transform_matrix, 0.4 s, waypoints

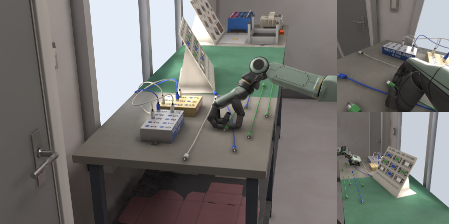R 469 45 -2, -6 48 -87, 99 13 0, 8, tips 23 37 127, 24 75 129, 8 53 88, -13 49 79. Base. Camera 274 1637 673, 23 -91 -35, -97 -23 -4
matrix: -0.113 0.992 -0.059 0.469 0.867 0.127 0.481 0.045 0.485 0.004 -0.875 -0.002; gripper: 0.008; thumb: 0.023 0.037 0.127; index: 0.024 0.075 0.129; middle: 0.008 0.053 0.088; ring: -0.013 0.049 0.079
base: 0.000 0.000 0.000

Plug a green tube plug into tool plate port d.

matrix: -0.113 0.992 -0.057 0.469 0.867 0.127 0.481 0.046 0.484 0.005 -0.875 -0.003; gripper: 0.004; thumb: 0.022 0.040 0.129; index: 0.024 0.071 0.131; middle: 0.008 0.053 0.090; ring: -0.013 0.048 0.080
